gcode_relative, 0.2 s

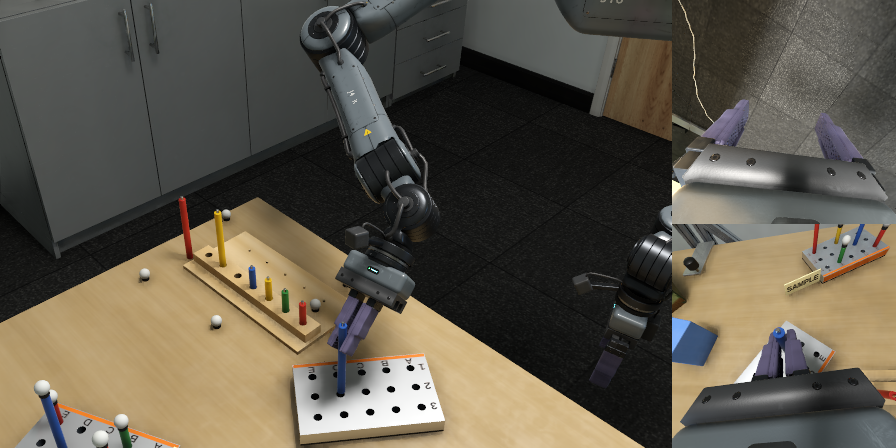R 597 -411 872, 69 -34 -64, -44 -90 0, 11. L 383 2 702, 8 -15 -99, -95 27 -12, 94. Base. Camera 1294 -296 1594, -79 -15 -59, -19 98 1

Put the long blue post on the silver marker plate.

T1 G91 G1 X-0.1 Y-0.7 Z-2.2 A0.0 B0.0 C0.0 S0.0
